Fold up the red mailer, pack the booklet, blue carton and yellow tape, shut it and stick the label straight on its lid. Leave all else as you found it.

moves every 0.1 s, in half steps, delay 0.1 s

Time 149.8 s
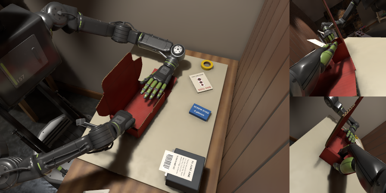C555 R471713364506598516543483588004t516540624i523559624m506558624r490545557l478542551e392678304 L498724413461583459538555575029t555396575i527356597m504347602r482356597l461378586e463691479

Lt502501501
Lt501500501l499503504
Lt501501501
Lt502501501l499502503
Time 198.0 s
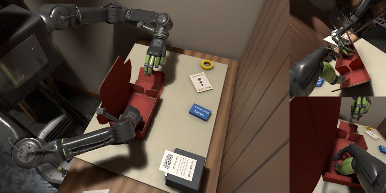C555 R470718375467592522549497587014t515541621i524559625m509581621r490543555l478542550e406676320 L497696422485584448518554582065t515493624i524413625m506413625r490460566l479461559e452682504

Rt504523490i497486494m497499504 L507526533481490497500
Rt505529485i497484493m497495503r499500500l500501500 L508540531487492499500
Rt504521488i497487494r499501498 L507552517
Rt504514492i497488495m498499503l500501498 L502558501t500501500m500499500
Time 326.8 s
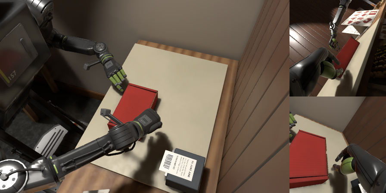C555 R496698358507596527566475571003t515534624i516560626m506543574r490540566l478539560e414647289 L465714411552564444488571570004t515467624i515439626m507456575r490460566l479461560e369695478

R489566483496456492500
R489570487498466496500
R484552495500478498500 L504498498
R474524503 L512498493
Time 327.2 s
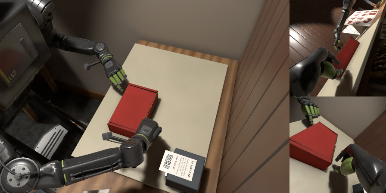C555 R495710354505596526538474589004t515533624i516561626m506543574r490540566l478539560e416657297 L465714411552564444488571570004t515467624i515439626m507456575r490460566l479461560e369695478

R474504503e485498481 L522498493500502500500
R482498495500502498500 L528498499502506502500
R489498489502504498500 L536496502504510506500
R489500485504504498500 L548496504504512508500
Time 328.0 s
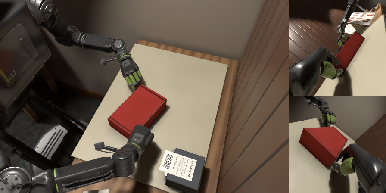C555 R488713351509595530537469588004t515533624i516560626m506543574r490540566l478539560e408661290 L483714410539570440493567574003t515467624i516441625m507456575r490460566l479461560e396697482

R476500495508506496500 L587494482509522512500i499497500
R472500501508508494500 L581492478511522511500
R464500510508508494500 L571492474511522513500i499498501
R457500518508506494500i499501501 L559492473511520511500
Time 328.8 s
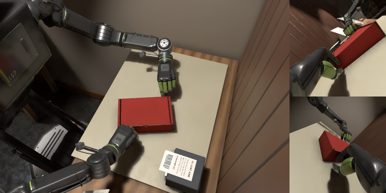C555 R475714355521590539542456579005t515533624i515561626m506543574r490540566l478539560e392666281 L513713400504583444509556583004t515467624i515438626m507456575r490460566l479461560e445684466

R470500536508506496500e484512499 L528494463510516509500
R479498525506502498500e492508500 L515494473508510506500i500500499
R484488499502502498500 L510488502504506502500
R480472463 L514472537
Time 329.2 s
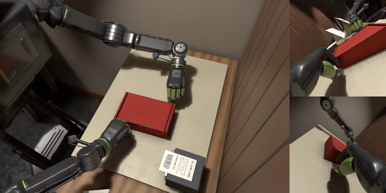C555 R470715362525587542544451575005t515533624i515561626m506543574r490540566l478539560e388668280 L519712393492586450515551585004t515467624i515438626m507456575r490460566l479461560e459672452

R477452443t500494500i500506499 L517454555t500512500i500489500
R477438447 L514438549
R482428455i500505500 L512428537
R484426461e477456471 L509424530
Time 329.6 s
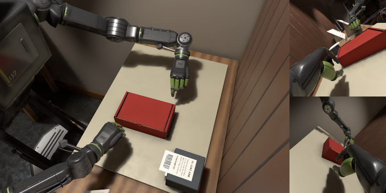C555 R465706353526587542544450575011t515529624i515565625m506543574r490540566l478539560e381663273 L523704401491586450516550585016t515475624i516431625m507456575r490460566l479461560e462667455

R493442470500504498500e483460477 L503440522504494502500
R503470482498516496500 L491468512508484504500
R512490491496524494500 L482490509510476505500
R514496495494526492500 L480494507512474505500
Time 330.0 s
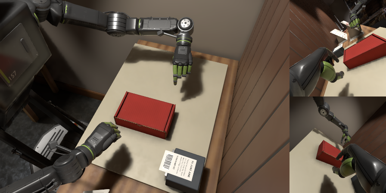C555 R464694346529587540547450573013t515527624i515567626m506543574r490540566l478539560e377654268 L524692406493588453511548587021t515479624i516428625m507456575r490460566l479461560e461666462

R514494495494526492500 L484494505512474503500e472518543
R510494498496520492500 L486496503508480504500
R506494500498514494500e498508502 L488496501506484504500
R504498500498514496500 L490496500506486502500
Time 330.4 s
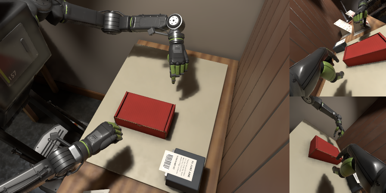C555 R467694345541586530557450566013t515527624i515567626m506543574r490540566l478539560e379646266 L521692408498591460493540591021t515479624i516428625m507456575r490460566l479461560e454671471

R506496498496514496500e485548511 L490496502506486502500
R508496498496514494500 L490496502506486502500
R508496498496514494500 L490494502506486502500
R508498498496516496500 L490496502506486502500
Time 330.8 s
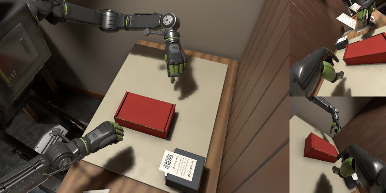C555 R469693344546585524562450561013t515527624i515567626m506543574r490540566l478539560e375655268 L519691408500593464483535592021t515479624i516428625m507456575r490460566l479461560e451672476

R510496498496518494500 L488496503508484504500
R518496497491530488500 L478494505516470507500
R528494493487548485500 L470490507522452509500
R536492490487558483500 L466488508526444509500
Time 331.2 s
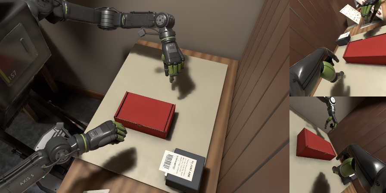C555 R473693343553584513568449553013t515527624i515567626m506543574r490540566l478539560e373667273 L517691409502596472468527591021t515479624i516428625m507456575r490460566l479461560e448672481

R537490488487558481500e520594589 L466490508526444509500
R540492490485558481500e531582599 L468490506527442511500
R540492490485560481500e537570608 L472490505525446511500
R542492490485560481500e544556612 L482490503514464505500
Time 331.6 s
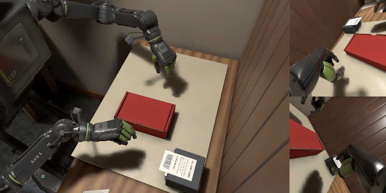C555 R480691339561578485578444529013t515527624i515567626m506543574r490540566l478539560e377687292 L510690411503599490436509576021t515479624i516428625m507456575r490460566l479461560e446669486

R540492492485558481500e550540610
R540492494485558483500e555522603 L496498500
R542492494485558483500e563506599
R544492492485558481500e571490595
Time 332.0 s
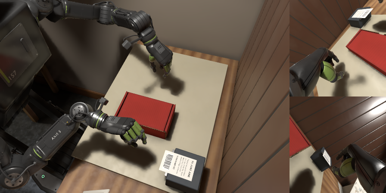C555 R490690335555566448575434496013t515527624i515567626m506543574r490540566l478539560e386696314 L507689412500600499421501561021t515479624i516428625m507456575r490460566l479461560e447669485

R540492492485552483500e576474576
R524492495490532491500e554476541
R508494498496512496500
hold
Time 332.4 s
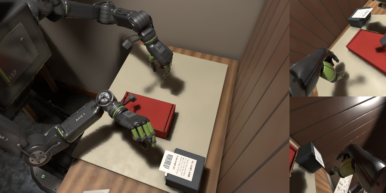C555 R497688333538555426563426478013t515527624i515567626m506543574r490540566l478539560e400693330 L508689413500600499421501562021t515479624i516428625m507456575r490460566l479461560e447669485

hold
R506520498
R514542495e510492498
R518550495e516488491
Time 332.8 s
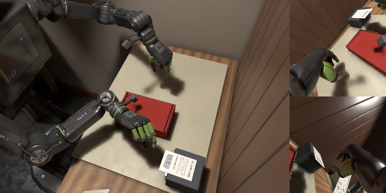C555 R498688332538554425562425477013t515527624i515567626m506543574r490540566l478539560e400693330 L507689412500600499421501562021t515479624i516428625m507456575r490460566l479461560e447669485

R522546491e518486497
R527534489500500502500e524482499
R533518488e532474498
R529506489e530474499
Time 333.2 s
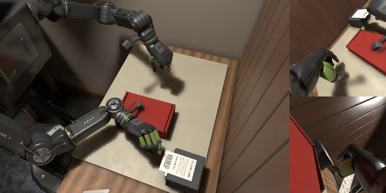C555 R503700331538554425563426478013t515527624i515567626m506543574r490540566l478539560e405690329 L507689412500600499421501562021t515479624i516428625m507456575r490460566l479461560e447669485

R523500489e522478499
R512498493
hold
hold
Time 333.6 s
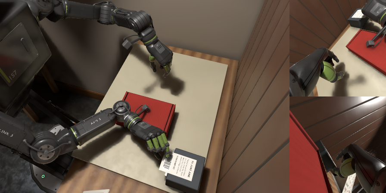C555 R509701329537554425563426478013t515527624i515567626m506543574r490540566l478539560e409685329 L507689412500600499421501562021t515479624i516428625m507456575r490460566l479461560e447669485

Rt500504500i500495500
hold
Rt500504500i500494500
Rt500503500i500494500
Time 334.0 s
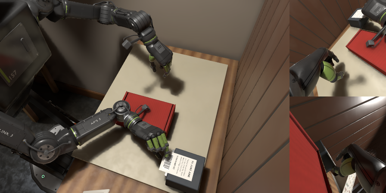C555 R509701329537555425563426477009t515530624i515564626m506543574r490540566l478539560e409685329 L507689412500600499421501562021t515479624i516428625m507456575r490460566l479461560e447669485

Rt500503500i501494500
Rt500503501i501494500
Rt500503500i501494500
Rt500504500i501494500
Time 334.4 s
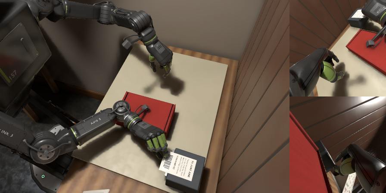C555 R509701329537555425563426477001t515533625i516556626m506543574r490540566l478539560e409685329 L507689412500600499421501562021t515479624i516428625m507456575r490460566l479461560e447669485

Rt500506500
Ri500497499
Rt500505500
R498498498t500504499i500496499
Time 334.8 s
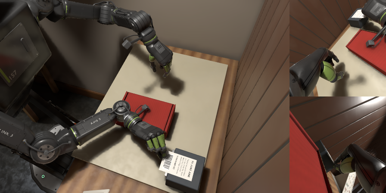C555 R509701329537555425563426477000t515538625i517550625m506543574r490540566l478539560e409685329 L507689412500600499421501562021t515479624i516428625m507456575r490460566l479461560e447669485

Rt501507497i501494498m500500497r500500498l501500498
Rr500500497
Rt501509498i501492497m500500497l501500497
Rt502509498m500500497r500500497
Rm500500497r500500497l500500498
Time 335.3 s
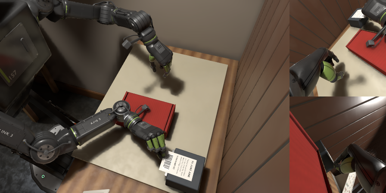C555 R509701329537555425563426477000t513539625i517547624m506543571r490540563l479539557e409685329 L507689412500600499421501562021t515479624i516428625m507456575r490460566l479461560e447669485

Rm500500497r500500497l500500498
Rm500500497r500501498l500501498
hold
Rm500501498r499501499l500501499
Rr499501499
hold
Rm500500501
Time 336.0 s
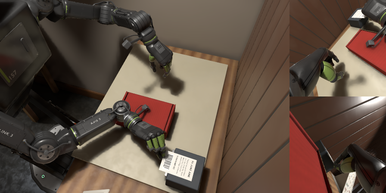C555 R509701329537555425563426477000t512539625i517547624m506544567r490541559l478541554e409685329 L507689412500600499421501562021t515479624i516428625m507456575r490460566l479461560e447669485

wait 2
Rt503506498i500499499m500499504r500500502l500500502
Rt502502500i500503501m500499505
Rt502490500i498514501m500500505
Rt502489500i497519502m500500504r500500502l500500502
Rt502489499i498515500
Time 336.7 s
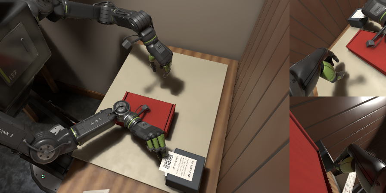C555 R509701329537555425563426477000t513537625i517551625m506543571r490541561l478541556e409685329 L507689412500600499421501562021t515479624i516428625m507456575r490460566l479461560e447669485

Rt501496499r500500502
Rr500500502l500500501
Rr500500502
Rt500498500i500502500r500500502
Rl501499501
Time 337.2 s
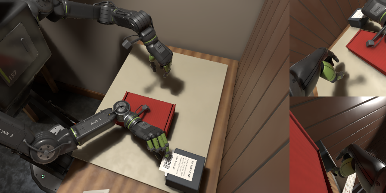C555 R509701329537555425563426477012t515528624i515566625m506543574r490541565l478541558e409685329 L507689412500600499421501562021t515479624i516428625m507456575r490460566l479461560e447669485

Rr500499501
R502498498r500499501e508492498
R504498498l501499501e512488495
R506498496e512486495
R504498496e512488497
